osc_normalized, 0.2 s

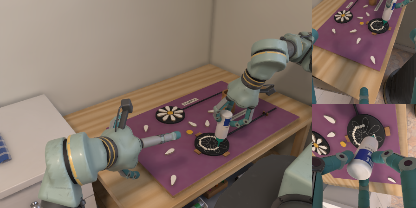R 396 -181 944, 38 3 -92, -54 82 -20, 34, tips 0 -27 146, 20 10 146, -22 12 146. L 417 128 1015, 29 -83 -48, -78 -49 39, 142, tips 0 82 147, 71 -41 147, -71 -41 147. Base. Camera 12 445 1430, 64 -57 -52, -68 -73 -3

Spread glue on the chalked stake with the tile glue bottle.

[-0.002, -0.018, -0.030, 0.000, 0.000, 0.000, 0.74, 0.000, 0.000, 0.000, 0.000, 0.000, 0.000, 0.000, 0.000, 0.000, -0.004, -0.006, 0.003, 0.000, 0.000, 0.000, -1.00, 0.000, 0.000, 0.000, 0.000, 0.000, 0.000, 0.000, 0.000, 0.000, 0.000, 0.000, 0.000]
